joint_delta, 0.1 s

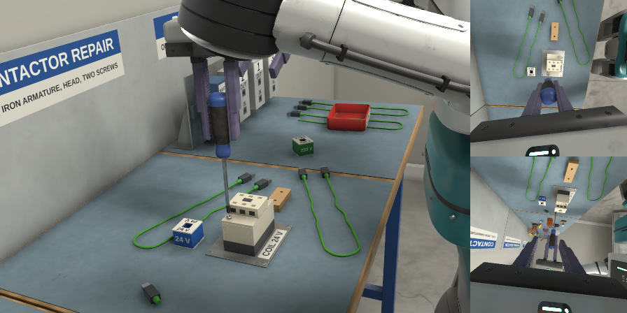R joints 102 78 -96 115 -33 50 119, 431 -145 259, 17 89 -42, -98 19 0, 55. L joints 112 22 -92 92 -70 96 -18, 442 64 217, 0 0 -100, -100 -2 0, 29. Torso joints 387. Base. Camera 218 734 478, 27 -88 -40, -96 -26 -7

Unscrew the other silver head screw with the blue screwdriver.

R499500499500500499499500 L476501529500480520219471 T501
